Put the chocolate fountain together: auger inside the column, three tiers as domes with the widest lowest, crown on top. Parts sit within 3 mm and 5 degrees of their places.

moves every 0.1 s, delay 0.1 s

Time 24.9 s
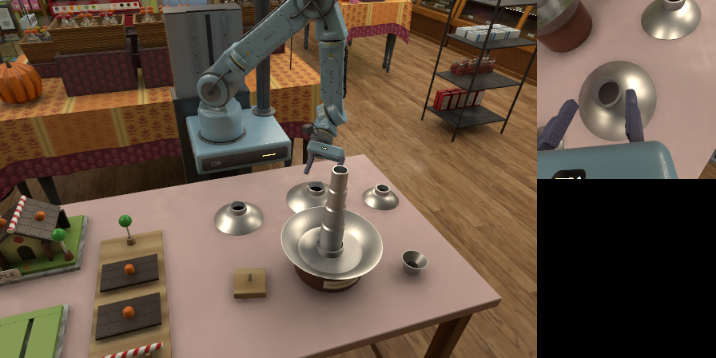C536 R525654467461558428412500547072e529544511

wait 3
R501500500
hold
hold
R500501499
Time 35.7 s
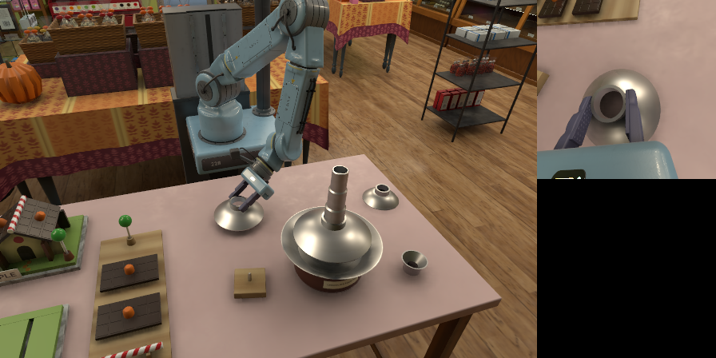C536 R472656443430557457447499585045e518549481

R507450495
R510450493
R513451490
R515452488
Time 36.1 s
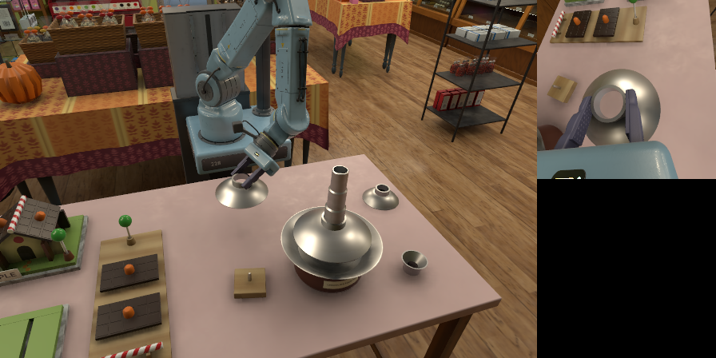C536 R475635440430557457447499585045e506533493

R516453487
R518454486500500500500
R521456485
R523458483
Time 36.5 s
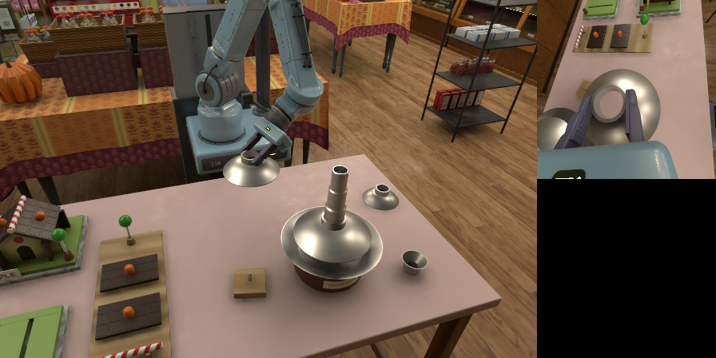C536 R482614434430558457447500585045e495524502

R524459481
R526461480
R528464478
R531466477
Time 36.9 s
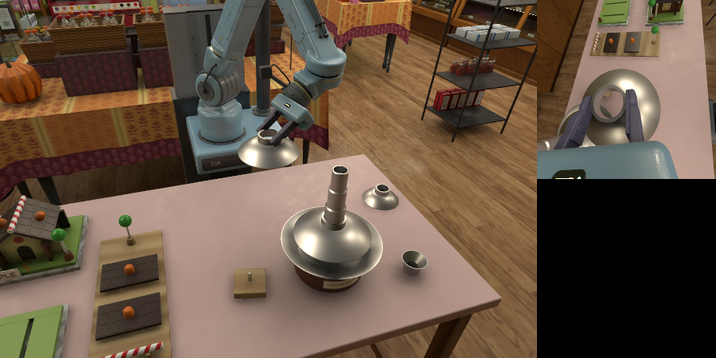C536 R493597426430557457447499585045e493522505

R533470475
R535475473
R537484471
R539491470
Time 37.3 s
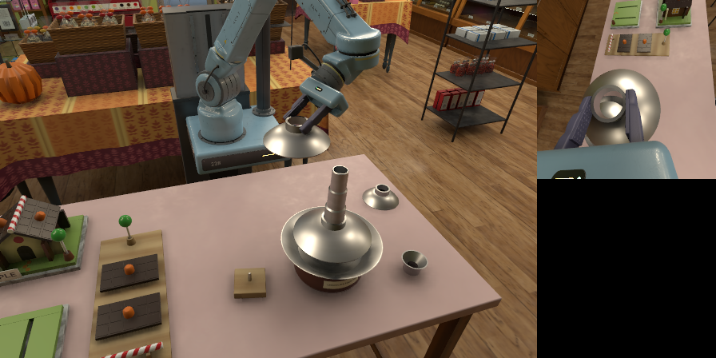C536 R508585414430557457447499585045e500526501

R539502471
R536511473
R527514479
R517513487
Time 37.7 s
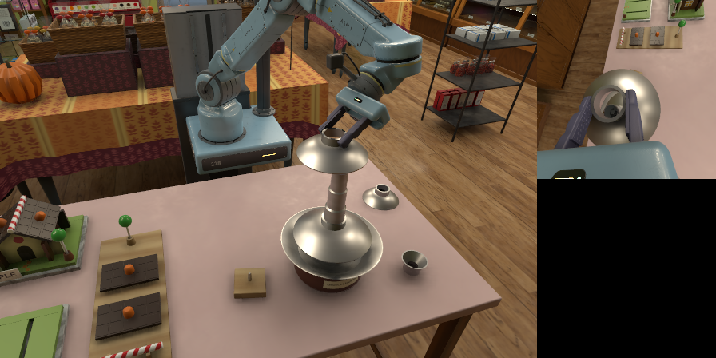C536 R523586402430557457447499585045e512539490

R507507494
hold
R500500500
hold
R500501500
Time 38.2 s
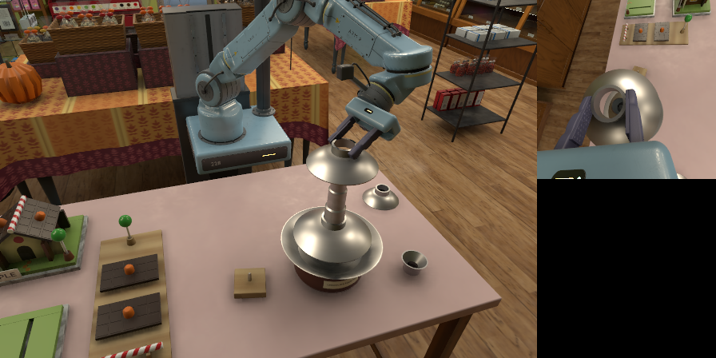C536 R526589399430557457447499585045e516544487

R500510500
R500521500499500500500
R500532500
R499537500
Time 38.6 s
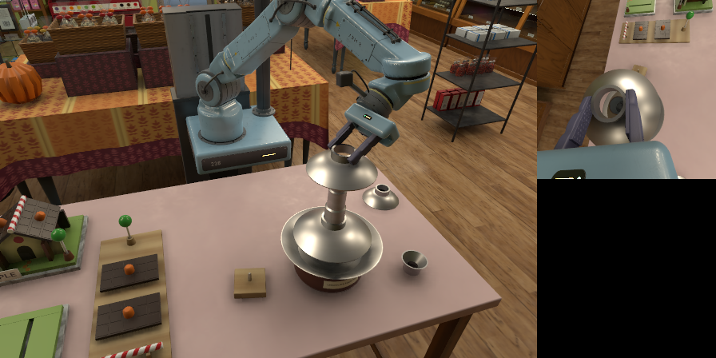C536 R526594399430557457447500585045e517545486

R499535500
R500529500
R501520501
R500516500
